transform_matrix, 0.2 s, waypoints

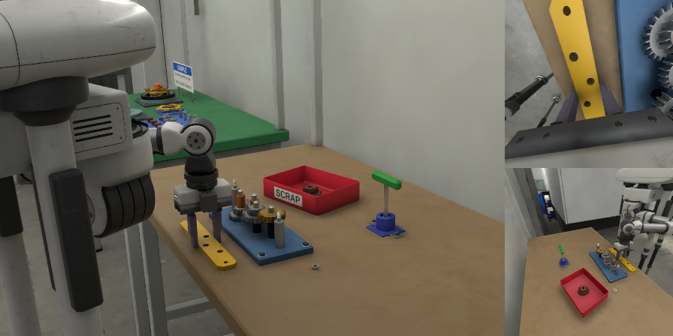R 498 153 834, -1 1 -100, 97 -25 -1, 39. Base. Camera -105 -815 1340, 58 76 -30, 79 -62 -5
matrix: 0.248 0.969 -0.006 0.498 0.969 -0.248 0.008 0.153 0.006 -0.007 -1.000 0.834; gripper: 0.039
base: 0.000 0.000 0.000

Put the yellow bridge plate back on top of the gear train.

matrix: 0.248 0.969 -0.004 0.501 0.969 -0.248 0.008 0.152 0.007 -0.006 -1.000 0.864; gripper: 0.028
